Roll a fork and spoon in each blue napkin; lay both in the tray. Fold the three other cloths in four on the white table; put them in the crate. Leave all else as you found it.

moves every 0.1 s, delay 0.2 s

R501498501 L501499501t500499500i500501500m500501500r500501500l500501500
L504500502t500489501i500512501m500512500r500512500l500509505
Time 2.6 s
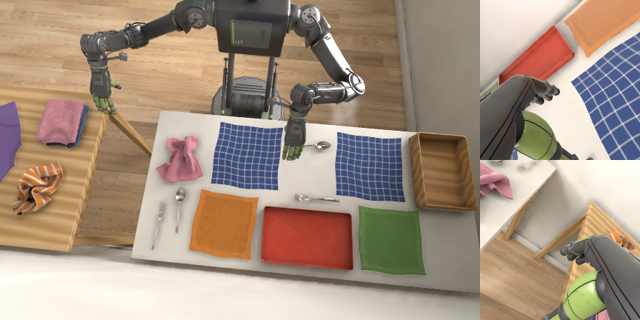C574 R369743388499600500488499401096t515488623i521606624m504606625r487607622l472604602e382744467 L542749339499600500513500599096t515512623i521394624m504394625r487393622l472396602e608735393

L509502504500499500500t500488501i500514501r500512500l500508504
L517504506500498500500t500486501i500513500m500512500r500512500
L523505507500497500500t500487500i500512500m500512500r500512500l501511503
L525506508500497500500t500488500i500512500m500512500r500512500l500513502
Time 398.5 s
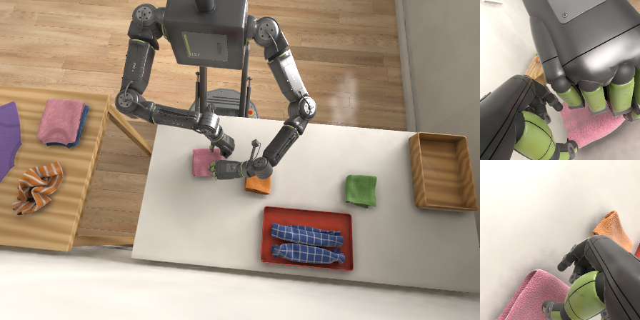C574 R473768339464591480593536495029t515516625i515577625m507543574r490540566l478539559e397716368 L471768318460592505591540494030t515484624i515423626m506456574r490460566l478461559e558737370

R494493504499500484500 L494492502499500483500
R494493503499500485500 L493492501498500484500
R494494503499500488500 L494494501498500487500
R496496502499500491500 L496496501499500491500
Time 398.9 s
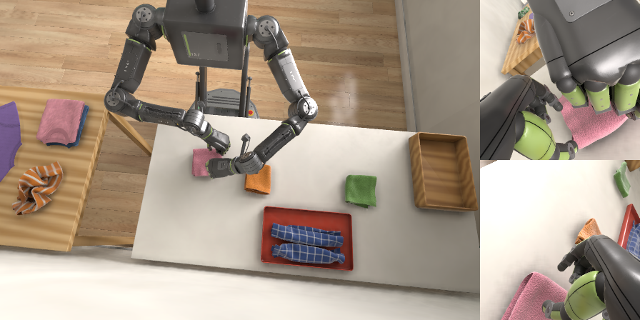C574 R472765340485596477599514494029t515516625i515577625m507543574r490540566l478539559e384721373 L470765319485599502599515493030t515484624i515423626m506456574r490460566l478461559e555727364

R498498502 L499497501499500495500
hold
R500499501500500500500
hold
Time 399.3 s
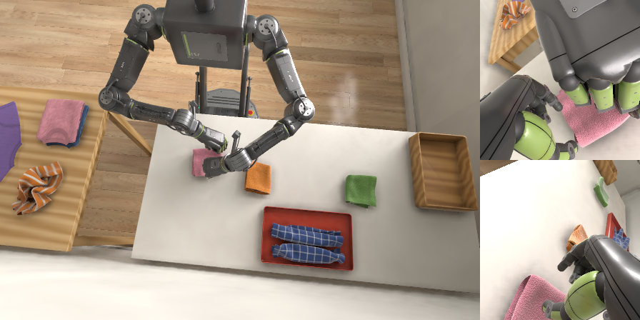C574 R471763340498597476600500494029t515516625i515577625m507543574r490540566l478539559e378725377 L469763318499600500600501493030t515484624i515423626m506456574r490460566l478461559e551723361

Rt500506500i500494500 Lt500494500i500506500
R501501501500500502500t500503500i500498500 L501501501501499502500t500497500i500503499
R504503501501499505500t501513498i501488498m500500498r500500498l501500499 L504503501501499504500t501487498i501513497m500500498r500499498l501500499
R507506501501498508500t500504500i500495500m499500500r500501500l500500501 L508505501501499507500t500497500i500505500m501500500r500499500l500500501
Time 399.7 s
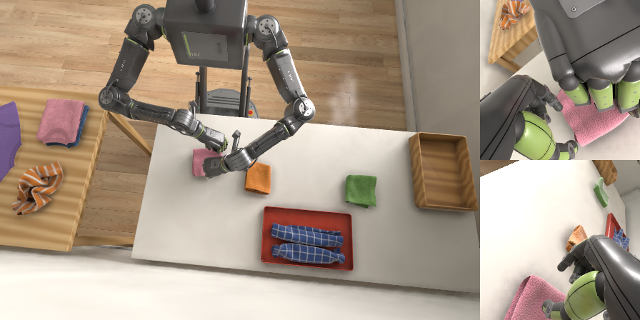C574 R471763340498597476600500494027t515517625i515576625m507543574r490540566l478539559e378725377 L469763318499600500600501493028t515483624i515424626m506457574r490460566l478461559e551723361

R508507501501498510500t500503500r500500501l500500501 L510506501501498509500t500497501i499502501l500500501
R508508501501498512500t499501501i499499501m500500501r500500501 L510507501501497511500t499500501i499500501m500500501r500500501
R507508501501498512500t500507499i501493499r500500499l501500499 L509508501501498511500t500497500i500503500
R505509501501498509500t502520494i503481494m500500497r500500497l501500497e518493493 L508509501501498509500t500492498i501509498r500500499l501500499
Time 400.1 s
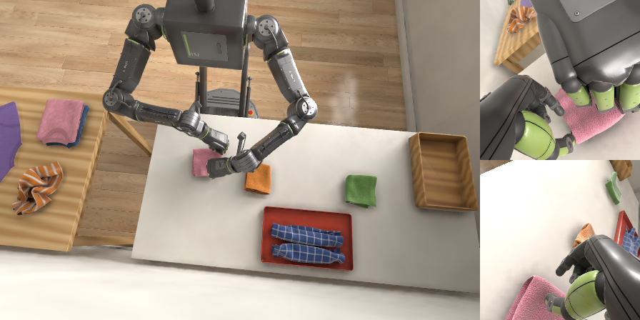C574 R473766340489597478599511496016t515525624i515569625m506543574r490540566l478539560e384723373 L472765318490600502599510495017t515476624i516431625m507457574r490459566l478461560e555727364

R503509501500499505500t500505499i500496499m500501500r500500499l501500500 L506509501501498506500t502481495i503519495m500500497r500500497l500500497
R501509501500499502500t499494502i498506502m500500501r500500501l500500501 L502510501t500497500i500503500m500499500r500501500l500500499
R499510502 L499510501500500501500t500493498i500506498m500500498r500500498l500500499
R498508502500500500500 L498508501t499510503i498489503m500500502r500500502l500500502
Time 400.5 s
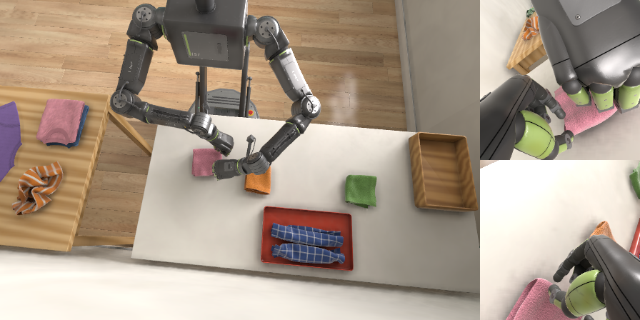C574 R475770340476595479597524498000t516538621i517556622m506543572r490540564l479539558e392720370 L475769318477597503597523499003t516467623i517441623m506457573r490459565l479461559e560732369

R498505501t500498500 L498505501
L499502502
R499500501 L499500502
L499499501
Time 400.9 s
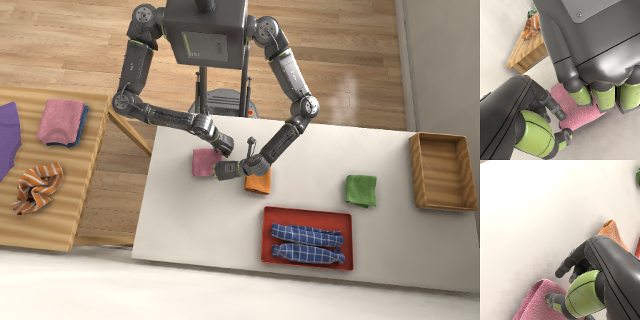C574 R475774340475595479597525499012t515527625i515566625m506543574r490540566l479539559e392722371 L475773318476597503597524499010t515471624i515436625m506456574r490460566l478461560e559734370

hold
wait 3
R498498501
hold
R499499501
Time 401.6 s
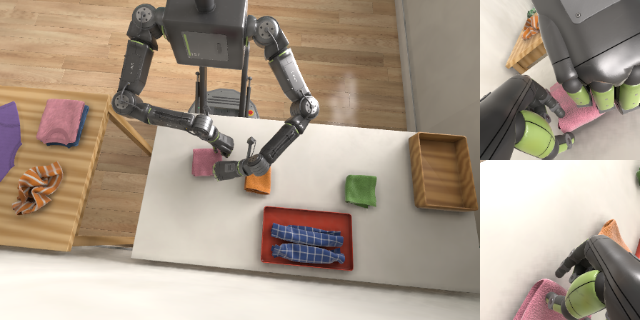C574 R475774340476595479597525499012t515527624i515566625m506543574r490540566l479539559e392722371 L475774318476597503597524499012t515473625i515434626m506456574r490460566l478461560e559734370

hold
L499499501
hold
R499501501 L498501501
R498502500 L498502501
R498502500 L498503501
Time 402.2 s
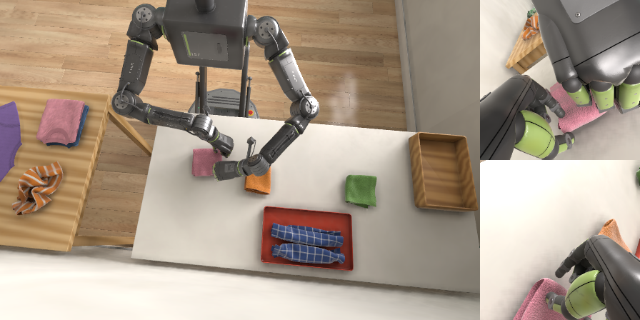C574 R475774340476595479597525499012t515527624i515566625m506543574r490540566l479539559e392722371 L475774318476597503597524499012t515473625i515434626m506456574r490460566l478461560e559734370

R498502500 L498502501
R499502500 L499502501
R499502500 L499502501
R499502501 L499502501
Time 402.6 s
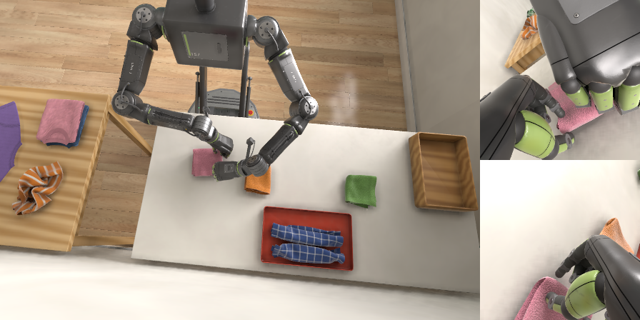C574 R474776340476595479597525499012t515527624i515566625m506543574r490540566l479539559e392723371 L474775318476597503597524499012t515473625i515434626m506456574r490460566l478461560e559735370

R498502501 L498502502
R498502500 L498503502
R498502500 L498503501i499499500
R498502500 L499502501
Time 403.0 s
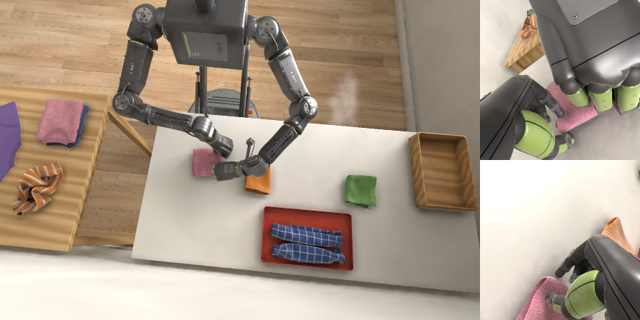C574 R474777340476595479597525499012t515527624i515566625m506543574r490540566l479539559e392724371 L474776318476597503597524499012t515473625i515435625m506456574r490460566l478461560e558735370

R498502500 L499502501i499498500
hold
hold
hold
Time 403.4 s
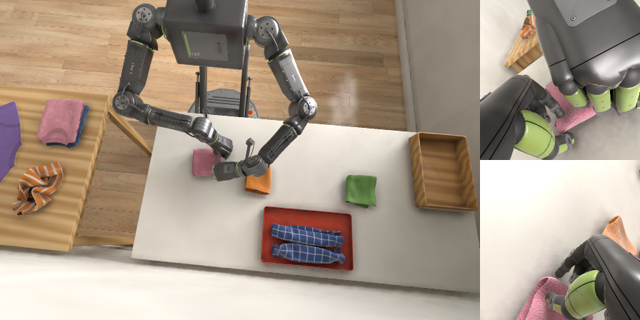C574 R474777339475595479597525499012t515528624i515566625m506543574r490540566l479539559e392724371 L474777318475597503597525499013t515473625i515435625m506456574r490460566l478461560e558736370

Rt500504500i501495500 Lt500494500i500503501
R499500501500500501500
Rt500504500i501495500 Lt500494500i501504500
Rt500504500i500495500 Lt500494500i501507500
R499501500t500505500i500495500 Lt500495500
Rt500506500i500494500 L500502502t500494499i501508499
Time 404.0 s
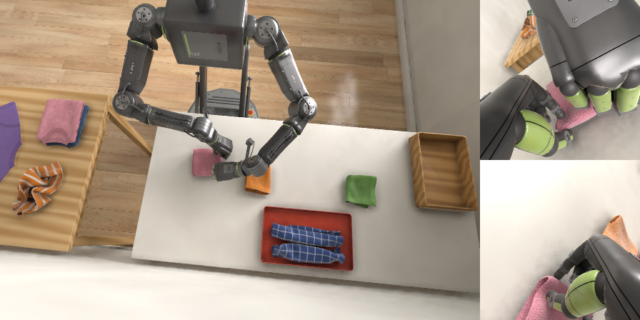C574 R474777339474594479597526499008t515530624i516562626m506543574r490540566l479539559e392724371 L473777318475597503597525499006t515468625i515437626m506456574r490460566l478461560e558736370

Rt500507500i501493500 L500503502t500493500i500502499
Rt500502499i501492499
R499502501i502490498 Lt501493499
R499502501t501512497i502488497 Lt501491499
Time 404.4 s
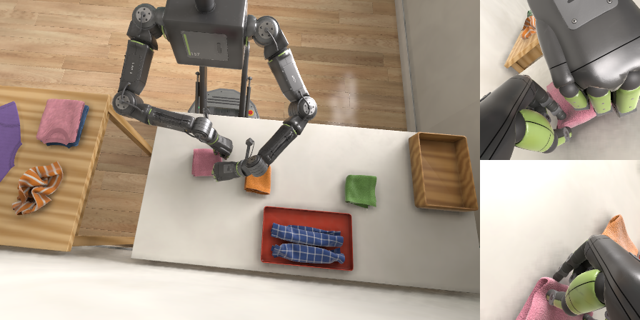C574 R474777339474594479597526499005t515531626i515559627m506543574r490540566l479539559e392724371 L473777318475597503597525499002t514464625i515438627m506456574r490460566l478461560e558736370

Rt502525492i504478491m500500497r500500498l500500498 Lt502490497i502510497r500500499
Rt504537486i506469484r500500497 Lt503479491i504522492m500500497r500500497l501500498
Rt504535484i506469482m500500497l501500497 Lt505469484i506533485
Rm500500497r500500497 Lt506469483i506535483m500500497r500500497l501500497
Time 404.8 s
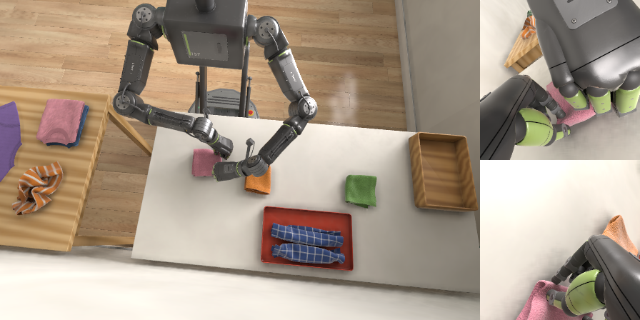C574 R474777339474594479597526499000t515534625i517551625m506543573r490540565l479539558e392724371 L473777318475597503597525499000t513459625i516438626m506456574r490460566l478461560e558736370

Rm500500497r500500497l501501498 Lt505470484m500500497r500500497
Rt504534484i506469482m500500497r500500497l500500498 Lm500500497r500500497l501500498
Rm500500497r500500497l500500498 Lm500500497r500500497l500500498
Rm500500497l500500498 Lm500500497r500500497l500500498
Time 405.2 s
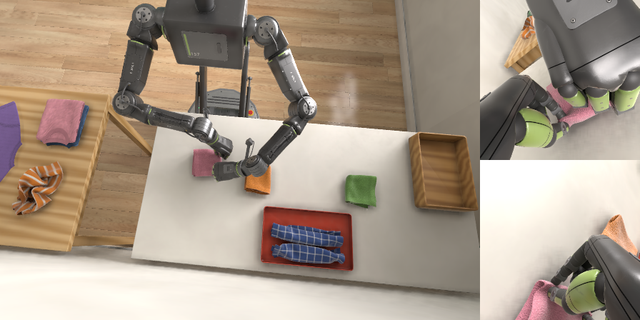C574 R474777339474594479597526499000t515535625i517551625m506543569r490540562l479540556e392724371 L473777318475597503597525499000t513456624i516440626m506456571r490460562l479461557e558736370

Rm500500497r500501497l500501498 Lm500500497l500500498
Rt504534484m500500497l500501498 Lm500500497r500499497l500499498
Rm500501498l500501498 Lm500500497l500499498
R499500502r500501499 L500501501m500500497l500499498
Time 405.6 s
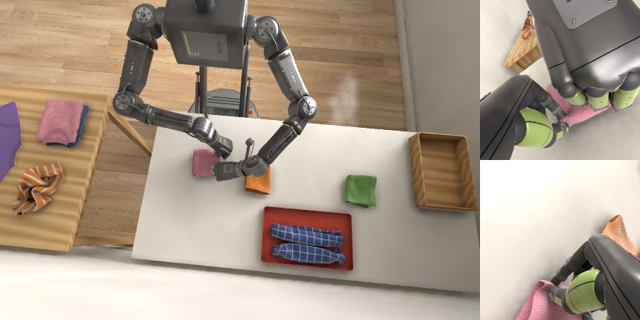C574 R474777339474594479597526499000t515535625i517551625m506544565r490540559l479540553e392724371 L473777318475597503597525499000t513456624i516440626m507456567r490460559l479460554e558736370

R499496502m500501499l500501499 L500497501m500499498r499499499
R499492501r499501499 L500492502l500499499
R499486501500500499500r499501499 L501486501r499499499
R500482502 L500482501r500498499
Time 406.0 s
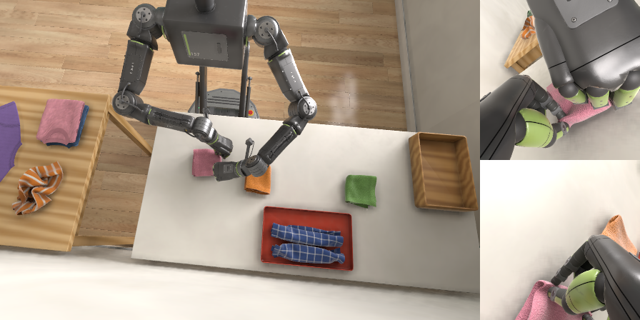C574 R474777339474594479597526499000t515535625i517551625m506545563r490542557l478541551e392724371 L473776318475597503597525499000t513456624i516440626m507456563r490459557l478459552e558736370

R500481502500500499500r500501499 L499480501499500499500
R500481501 L499481501
R500481500 L500481501
R500481501 L500481501
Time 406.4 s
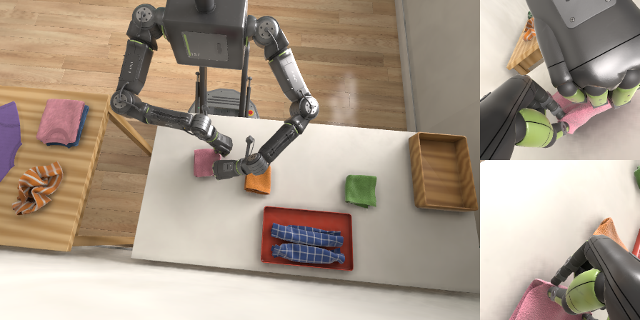C574 R474771339475595479597525499000t515535625i517551625m506545563r490542556l478542551e391721370 L473770318476597503597524499000t514456624i516440626m507455563r490457556l478458551e559733369

R501482501 L500481501
R501482501 L501482501
R501482501 L501481501
R501483501 L501483501
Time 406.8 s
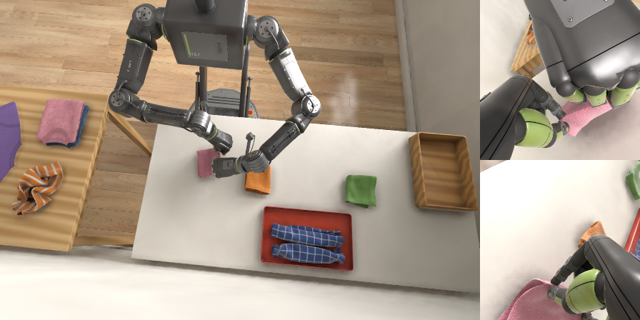C574 R474763339476595479597525499000t515535625i517551625m506545563r490543556l478542551e392717369 L474763318477597503597523499000t514456624i516440626m507455563r490457556l478458551e560730368

R500487501 L500487500
R499492500 L500492500
R499496500 L499496501
hold
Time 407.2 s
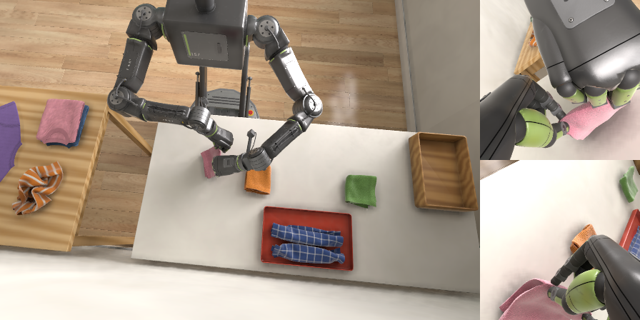C574 R475756339475595479597525499000t515535625i517551625m506545563r490543556l478542551e392714369 L475756318477597503597523498000t514456624i516440626m507455563r490457556l478458551e560727367

hold
hold
R497494501500501500500 L496495501500501501500
R493489501500502500500 L492489500499502501500
R489483501499503500500 L486483500499503502500e491492491
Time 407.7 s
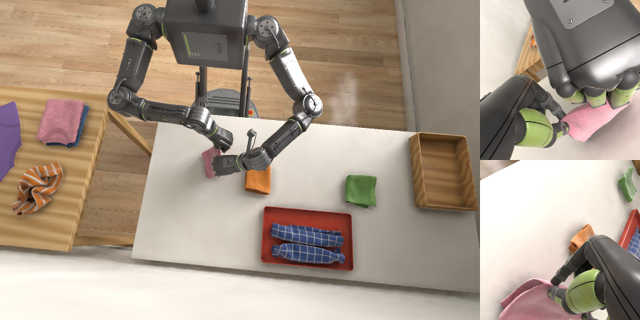C574 R475755339475595479597525499000t515535625i517551625m506545563r490543556l478542551e392713369 L474755318477597503597524498000t514456624i516440626m507455563r490457556l478458551e560727367

R486479500499504501500 L483479500499504502500
R484477500499505501500 L481478500499505502500
R482478500498505501500e488483502 L480479499499505502500
R480481501499504502500e487486503 L478481500499504503500
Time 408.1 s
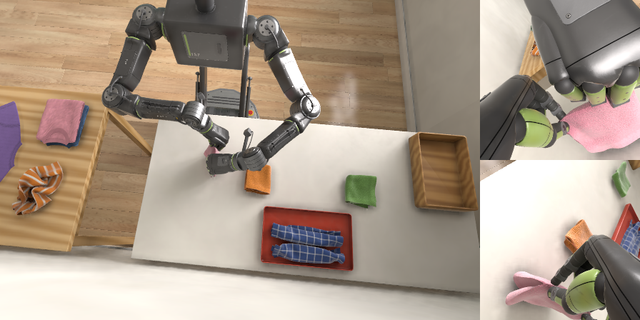C574 R470748339474594479596526494000t515535625i517551625m506545563r490543556l478542551e389710369 L469748318474596503596526493000t514456624i516440626m507455563r490457556l478458551e557725364

R478484501e487489504 L477483501500502503500
R477486501500500502500e486494505 L475485501500500503500
R475488500500500503500e484493506 L474488501500500503500
R474490501501500503500 L474489501500500503500
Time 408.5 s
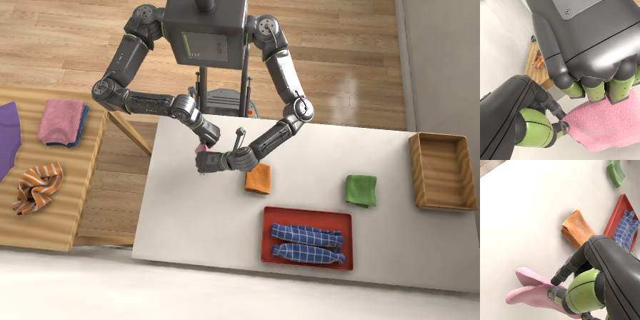C574 R461741339471593479595528489000t515535625i517551625m506545563r490543556l478542551e384704370 L459741318470595504595530489000t514456624i516440626m507455563r490457556l478458551e550722360

R476490501501500503500 L475489501500500503500
R480491501 L479491501
R486493501500500502500 L486493501
R493496501 L493496501499500501500
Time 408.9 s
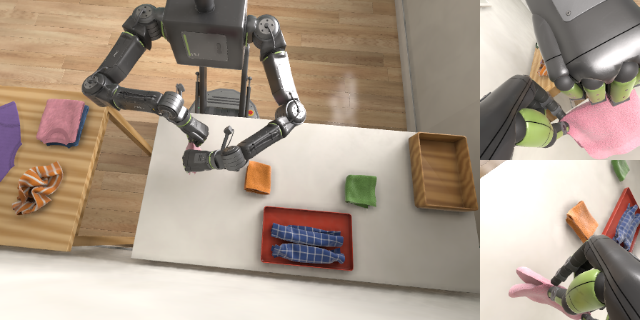C574 R451736339467592480594531489000t515535625i517551625m506545563r490543556l478542551e377702373 L448736318467594504593534489000t514456624i516440626m507455563r490457556l478458551e542721357

L498498501
hold
hold
hold
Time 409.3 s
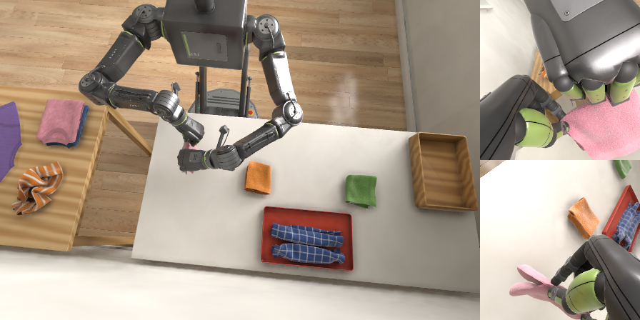C574 R448735339466592480594533489000t515535625i517550625m506545563r490543556l478542551e374701375 L445735318466594504593534488000t514456624i516440626m507455563r490457556l478458551e540720356

hold
hold
L501499501
hold
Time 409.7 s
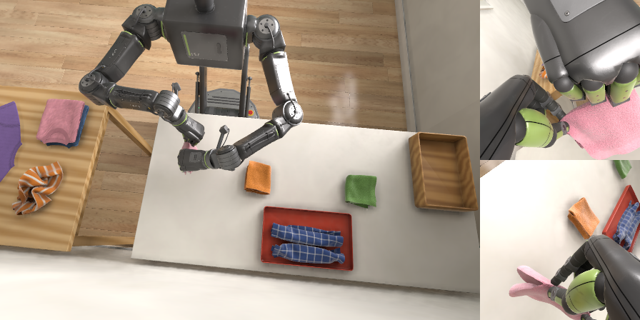C574 R448735339466592480594533489000t515535625i517550625m506545563r490543556l478542551e375701375 L445735318466594504593535488000t514456624i516440626m507455563r490457556l478458551e540720356

hold
hold
hold
B500502500
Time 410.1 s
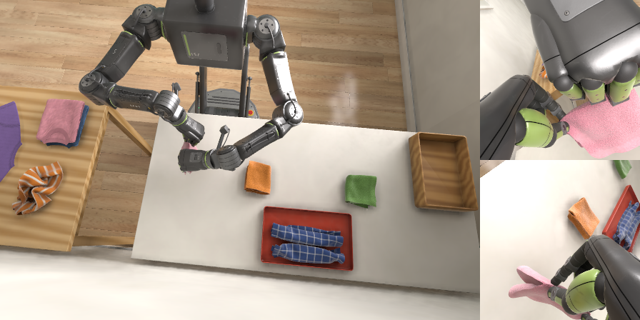C574 R448735339466592480594533489000t515535625i517550625m506545563r490543556l478542551e375701375 L446735318466594504593535488000t514456624i516440626m507455563r490457556l478458551e540720356

B500505500
B500510500
B500515500
R502499501 B500520500
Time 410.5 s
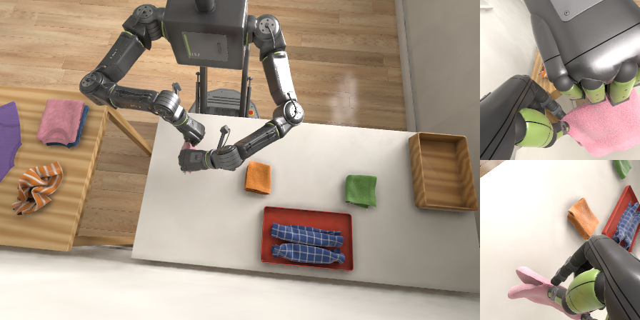C574 R449735339466592480594533489000t515535625i517550625m506545563r490543556l478542551e376701374 L447735318466594504593534488000t514456624i516440626m507455563r490457556l478458551e541720356

B500525500
B500529500
B500533500
B500537500
